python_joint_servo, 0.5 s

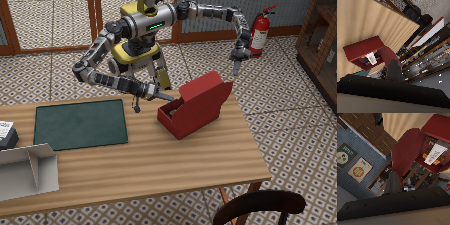R joints 73 60 -56 83 -55 52 76, 588 -242 265, 53 78 -34, -61 8 -79, 0. L joints 82 59 -73 97 103 -46 -73, 566 176 210, 52 -65 -56, 75 3 67, 0. Torso joints 319. Base. Camera 1503 -979 1377, -55 44 -71, 58 81 5
right.servo_j([1.266, 1.049, -0.979, 1.442, -0.958, 0.906, 1.328])
right.gripper.move(0.000)
left.servo_j([1.430, 1.024, -1.274, 1.687, 1.805, -0.807, -1.272])
left.gripper.move(0.000)
torso.move(0.319)
base.move(0.000, 0.000, 0.000)

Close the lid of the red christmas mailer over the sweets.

right.servo_j([1.445, 1.087, -1.267, 1.564, -1.621, 0.770, 2.189])
left.servo_j([1.497, 0.869, -1.431, 1.716, 1.147, -0.746, -0.467])
torso.move(0.322)
